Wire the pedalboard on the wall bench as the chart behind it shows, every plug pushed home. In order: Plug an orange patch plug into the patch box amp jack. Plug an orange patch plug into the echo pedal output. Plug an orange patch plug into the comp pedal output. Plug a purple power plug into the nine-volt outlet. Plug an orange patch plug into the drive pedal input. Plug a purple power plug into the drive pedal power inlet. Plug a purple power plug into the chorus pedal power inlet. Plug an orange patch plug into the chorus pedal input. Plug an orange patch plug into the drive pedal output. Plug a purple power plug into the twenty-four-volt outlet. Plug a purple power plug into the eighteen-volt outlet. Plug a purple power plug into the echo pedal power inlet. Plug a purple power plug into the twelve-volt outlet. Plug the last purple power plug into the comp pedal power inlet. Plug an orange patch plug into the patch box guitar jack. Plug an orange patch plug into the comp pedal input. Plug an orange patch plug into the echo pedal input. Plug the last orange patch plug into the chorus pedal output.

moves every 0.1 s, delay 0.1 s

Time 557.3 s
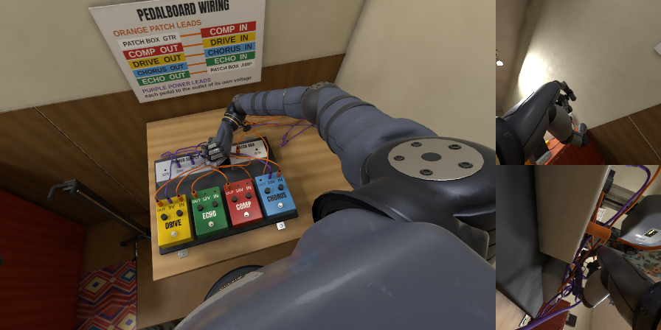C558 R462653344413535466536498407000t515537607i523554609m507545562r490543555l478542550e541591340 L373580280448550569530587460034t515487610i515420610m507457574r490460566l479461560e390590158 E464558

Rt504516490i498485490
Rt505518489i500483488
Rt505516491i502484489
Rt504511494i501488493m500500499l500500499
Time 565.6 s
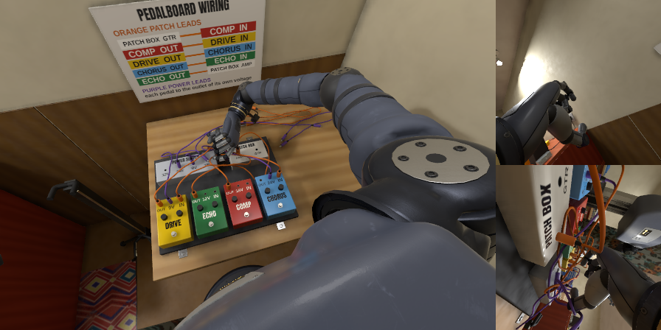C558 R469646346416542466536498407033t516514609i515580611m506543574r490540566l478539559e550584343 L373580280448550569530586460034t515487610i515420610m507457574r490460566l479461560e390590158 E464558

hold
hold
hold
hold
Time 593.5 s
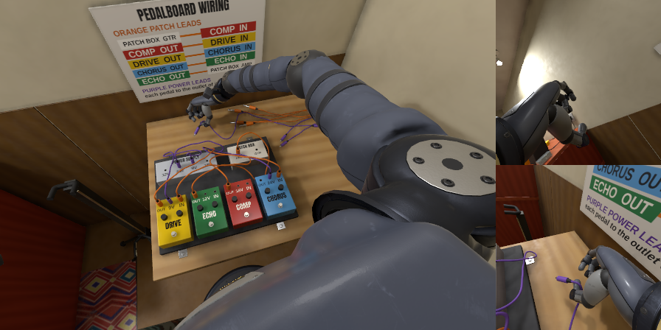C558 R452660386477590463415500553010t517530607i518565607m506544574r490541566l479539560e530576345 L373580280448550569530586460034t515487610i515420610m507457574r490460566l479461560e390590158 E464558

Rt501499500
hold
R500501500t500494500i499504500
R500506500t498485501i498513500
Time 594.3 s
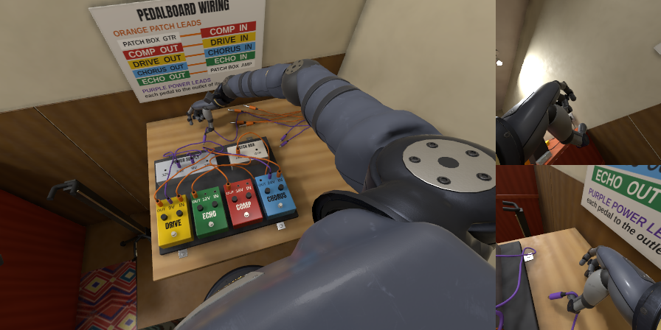C558 R452665386477590463415500553048t514503619i514587623m506544574r490541566l479539560e528580343 L373580280448550569530586460034t515487610i515420610m507457574r490460566l479461560e390590158 E464558

R500513499t501503503i501502501
R500507500t499508501
Rt499504500i500502500
R500501500t499503500
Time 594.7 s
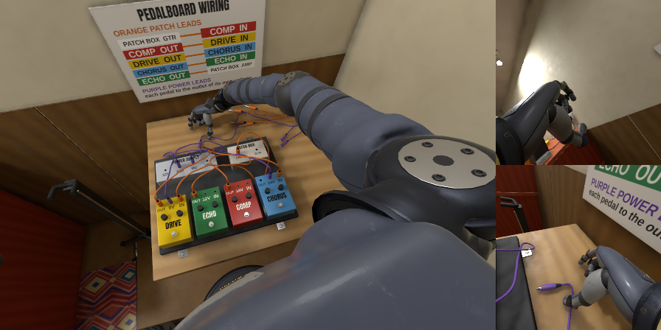C558 R452669386477590463415500553051t516501624i515590625m506544574r490541566l479539560e525585341 L373580280448550569530587460034t515487610i515420610m507457574r490460566l479461560e390590158 E464558

Rt499503500
R502501498t498503500
R504501497
R505501497t498502500
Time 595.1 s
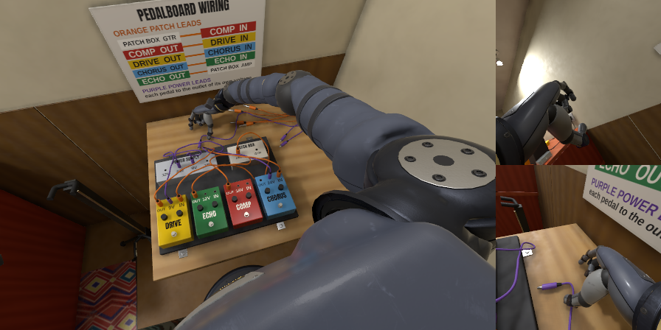C558 R452669386477590463415500553049t516503624i515590625m506544574r490541566l479539560e526584341 L373580280448550569530587460034t515487610i515420610m507457574r490460566l479461560e391590158 E464558

R505501497
R505500497t498499500
R505497497t498498500
R503492499
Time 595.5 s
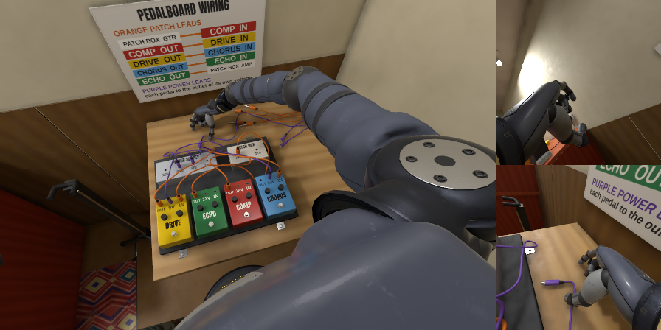C558 R454669384477590463415500553048t514505624i515590625m506544574r490541566l479539560e530582343 L373580280448550569530586460034t515487610i515420610m507457574r490460566l479461560e391590158 E464558

R500486500t500498500
R498480503t501499500
R495478505
R494485505
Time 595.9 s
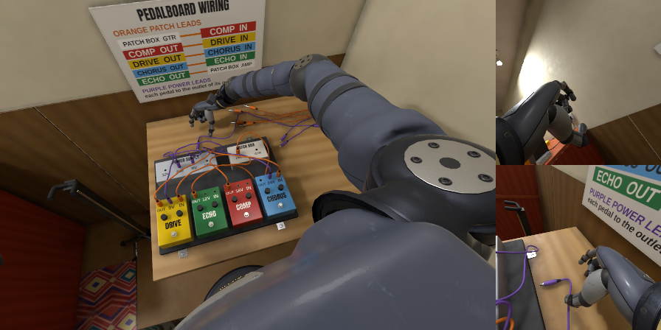C558 R454662385477590463415500553049t514503624i515590625m506544574r490541566l479539560e532578345 L373580280448550569530587460034t515487610i515420610m507457574r490460566l479461560e390590158 E464558

R494495503
R497500502
hold
R500500500
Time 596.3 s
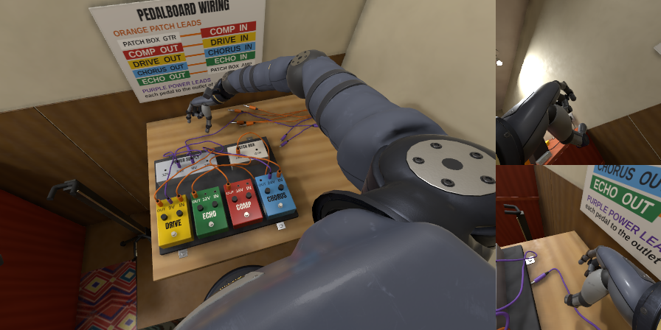C558 R452660386477590463415500553049t515503624i515590625m506544574r490541566l479539560e531576345 L373580280448550569530586460034t515487610i515420610m507457574r490460566l479461560e391590158 E464558

hold
R500498500t500501499i500497496
R500487500500499500500t501507493i501488482
R500473500500498500500t501512485i501489483
R500460500500497500500t501510484i501491487
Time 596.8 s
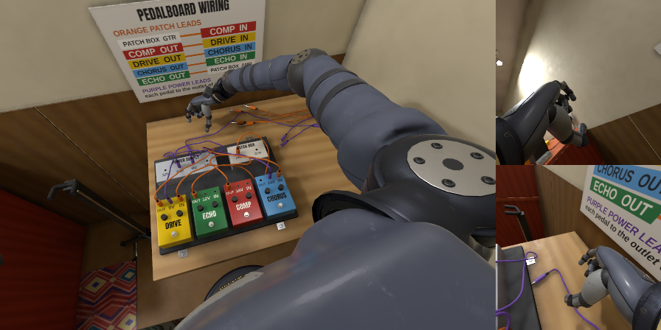C558 R452658386477590463415500552043t515506623i515584620m506544574r490541566l479539560e531574345 L373580280448550569530586460034t515487610i515420610m507457574r490460566l479461560e391590158 E464558

R500452499500496500500t501509488i501491496
R496449496500493500500t501510495i501490500
R491452492499490500500t501510498i501493500
R486463487499486500500t501510499i501495500
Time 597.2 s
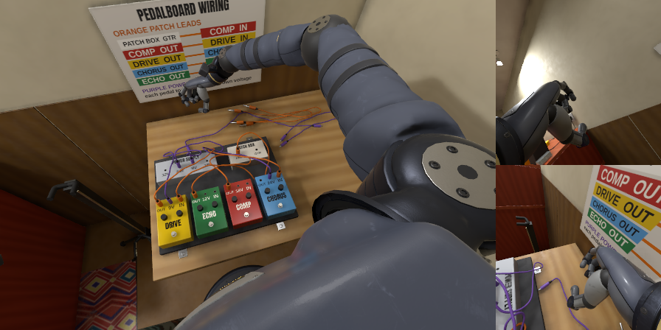C558 R450636385480590461410499545021t517521607i517569608m506544574r490541566l479539560e535557348 L373580280448550569530587460034t515487610i515420610m507457574r490460566l479461560e390590158 E464558

R482475482499483500500t499500500i500498499
R480486480500482500500t499502499i501492497m500500498r500500498l500501498
R480491481500483500500t500499500i500498500m500499500r500499500l501500500
R484495484499486500500t501503500m500500501
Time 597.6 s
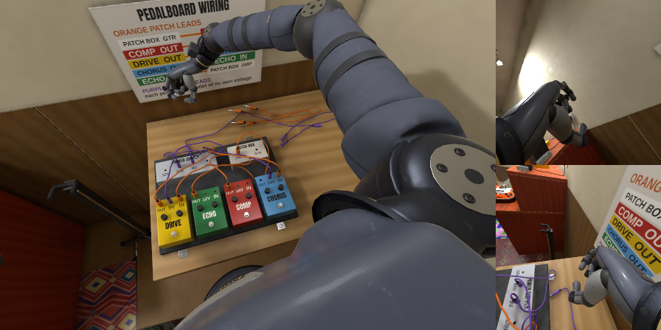C558 R444626378489590458403500524014t517526606i518565607m506544574r490541566l479539559e529555348 L373580280448550569530586460034t515487610i515420610m507457574r490460566l479461560e390590158 E464558

R488497489500490500500t501503499i500498500m500500501r500500501l500500501
R494498494500495500500t501509497i502491497m500500497r500501498l500500498
Rt500501500i500501500m500501500r500501500l500501500
Rm500500501l500500501
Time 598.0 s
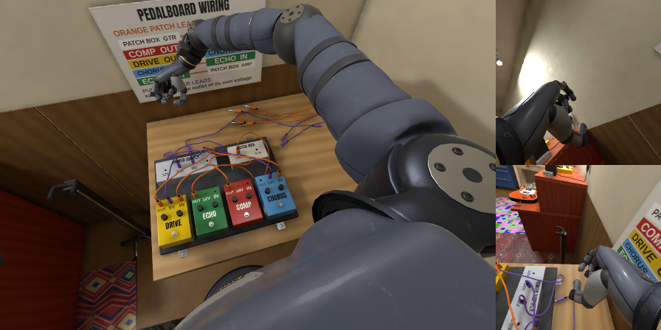C558 R439625373496590456400500509007t517530605i518561606m506543574r490540566l479539559e522557346 L373580280448550569530586460034t515487610i515420610m507457574r490460566l479461560e391590158 E464558

Rr500500501l500500501
R500501500i499502501
R500504500e498502500 L500504500e500504500
R500509500e498508500 L500510500e500510500
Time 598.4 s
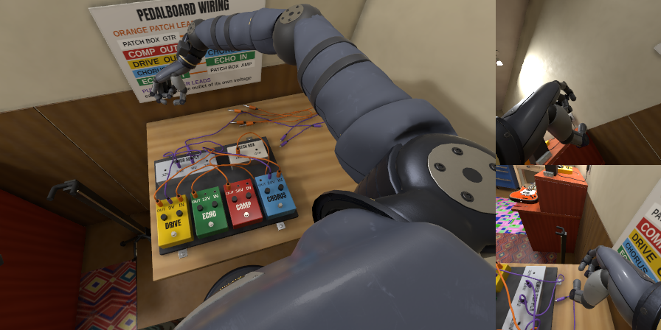C558 R439625373496590456400500509010t517529606i518565607m506543574r490541566l479539560e522557346 L373580280448550569530587460034t515487610i515420610m507457574r490460566l479461560e390590158 E464558

R500516500e499515500 L500516500e500516500
R500522500e499521500 L500521500e501520500
R500525500e499524500 L500525500e502523499
R500524500e499523500 L500524500e502523499
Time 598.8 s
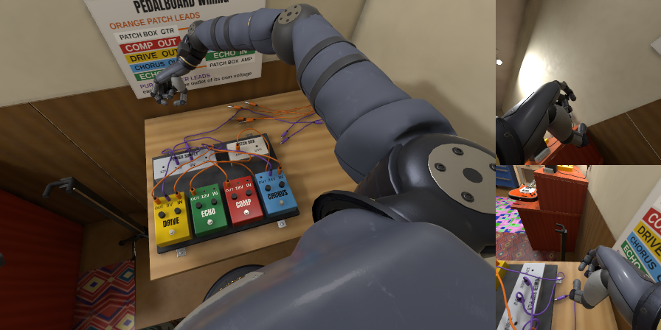C558 R439625373496590456400500509010t517529606i518565608m506543574r490541566l479539559e521557346 L373581280448550569530586460034t515487610i515420610m507457574r490460566l479461560e391591158 E464558

R500521500e499521500 L500521500e501521500
R500518500e500519500 L500518500e499518500
R500518500e500519500 L500518500e499519500
R500519500e500519500 L500519500e499520500
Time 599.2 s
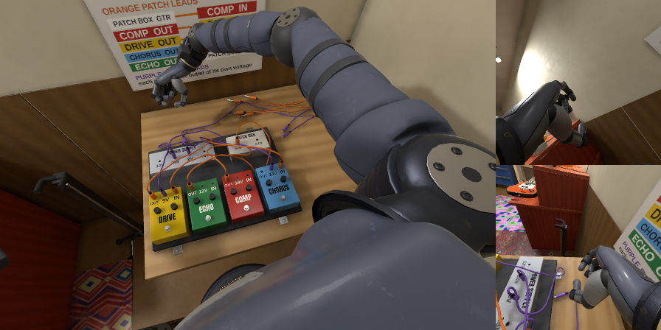C558 R439626373496590456400500509010t517529606i518565608m506543574r490541566l479539559e521558346 L373582280448550569530586460034t515487610i515420610m507457574r490460566l479461560e391591157 E464558

R500521500e500521500 L500521500e500521500
R500521500e500521500 L500521500e500521500
R501520500e500521500 L500520500e500521500
R500519500e501520500 L500519500e500520500
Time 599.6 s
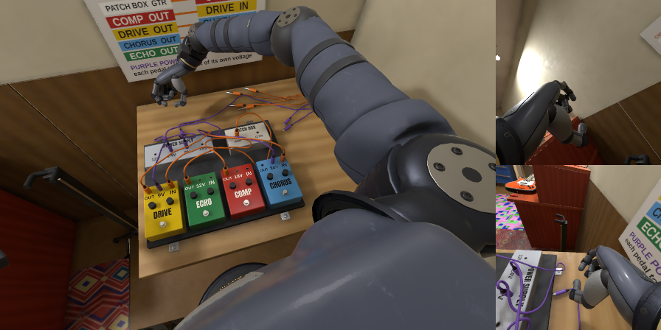C558 R439626373496590456400500509010t517529606i518565608m506543574r490541566l479539559e521559346 L373582280448550569530586460034t515487610i515420610m507457574r490460566l479461560e391592157 E464558

R500519500e500520500 L501519500e500519500
R500517500e500517500 L501517500e499517500
R500511500e502513501 L500511500e497514501
R500504500
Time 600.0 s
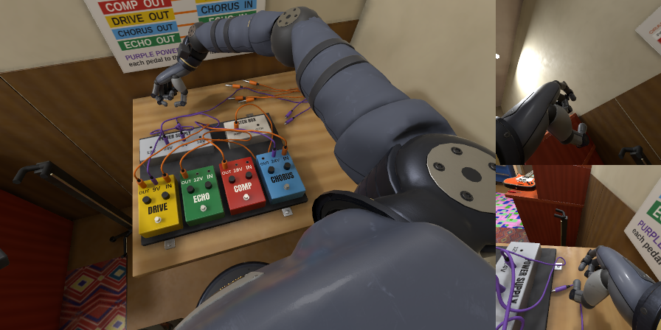C558 R439626373496590456400500509010t517529606i518565608m506543574r490541566l479539559e521557346 L373582280448550569530587460034t515487610i515420610m507457574r490460566l479461560e391591158 E464558

L500500499
hold
hold
hold
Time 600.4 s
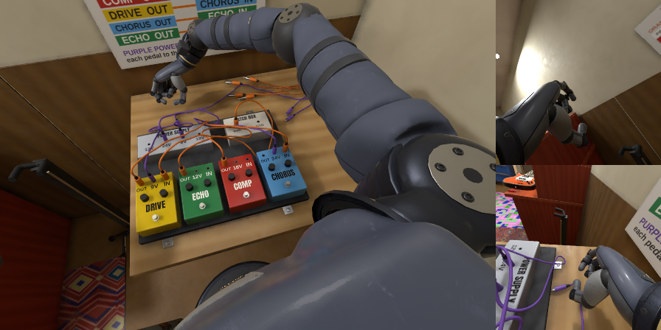C558 R439624373496590456400500509010t517529606i518565608m506543574r490541566l479539559e521557346 L373580280448550569530587460034t515487610i515420610m507457574r490460566l479461560e390590158 E464558

R505514489
R510527480500501500500
R510528483
R506522490
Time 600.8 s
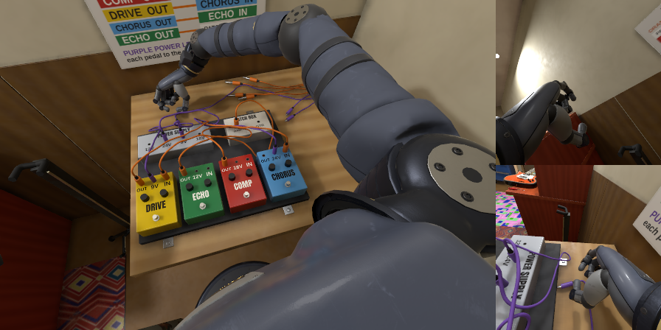C558 R441630369496590456400500509010t517529606i518565608m506543574r490541566l479539559e526557347 L373581280448550569530586460034t515487610i515420610m507457574r490460566l479461560e391590158 E464558

R503516494
R501510496
R501506498
R501504499
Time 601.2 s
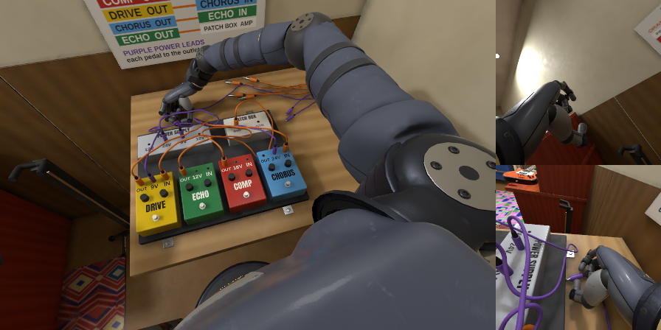C558 R443638365496590456400500510010t517529606i518565608m506543574r490541566l479539559e528561347 L373581280448550569530586460034t515487610i515420610m507457574r490460566l479461560e391590158 E464558

hold
hold
hold
hold
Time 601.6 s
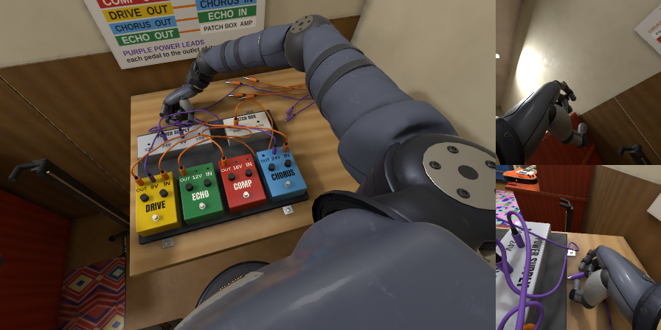C558 R443639365496590456400500510010t517529606i518565608m506543574r490541566l479539559e528561347 L373580280448550569530586460034t515487610i515420610m507457574r490460566l479461560e391590158 E464558

R500501500
R500502500
hold
hold
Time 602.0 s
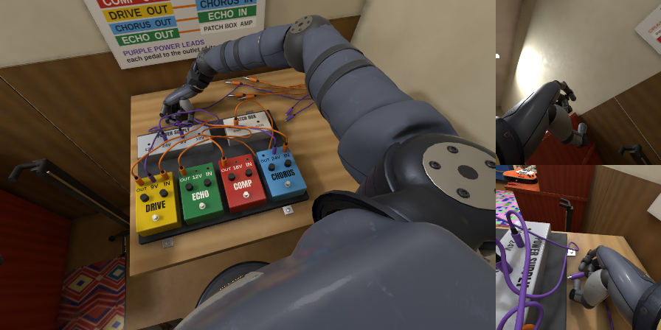C558 R443639366496590456400500510010t517529606i518565608m506543574r490541566l479539559e527561347 L373580280448550569530587460034t515487610i515420610m507457574r490460566l479461560e390590158 E464558

Rt500505500i501495500
hold
hold
Ri500495500
Rt500500501i500495500
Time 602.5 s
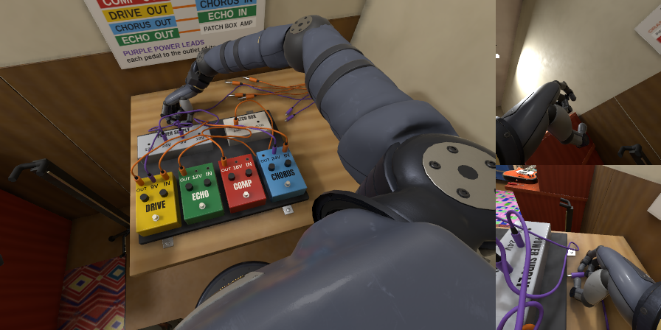C558 R443639366496590456400500510004t518533606i518561608m506543574r490541566l479539559e527561347 L373580280448550569530587460034t515487610i515420610m507457574r490460566l479461560e390590158 E464558

Rt500499500i500498499m500500499
Rt500503499i501496498m500500497r500500497l500500498
Rt500504498l501500497
Ri501496498m500500497r500500497
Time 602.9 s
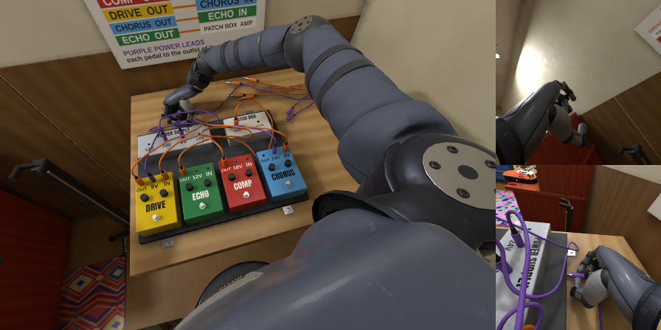C558 R443639365496590456400500510002t518533606i519557607m506543573r490541565l479539559e527561347 L373580280448550569530586460034t515487610i515420610m507457574r490460566l479461560e391590158 E464558

Rt500504499i500496499m500500497r500500497l501501497
Rt500502499i500497499m500500497
Ri500498500m500500497r500500497l500500498
Rm500500497r500501498l500500498
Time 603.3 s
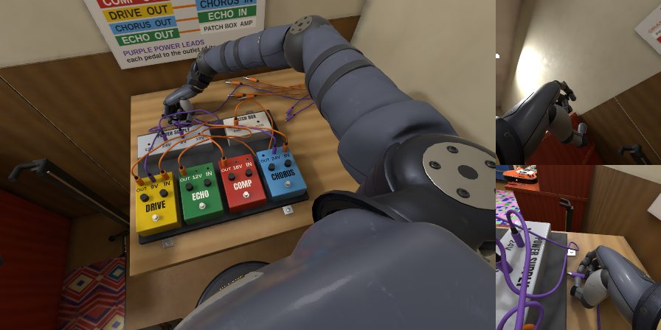C558 R443639366496590456400500510000t518534606i519556607m506543569r490541561l479540555e527561347 L373580280448550569530587460034t515487610i515420610m507457574r490460566l479461560e390590158 E464558

R500498500t500504498i501496498m500501498l500501499
R500494501501500500500t500508496i501493496m500501498r499501499l500501499
R499486502i502492495m500501498r499501498l500501499
R499478502t501510496i502491496m500500497l500501498
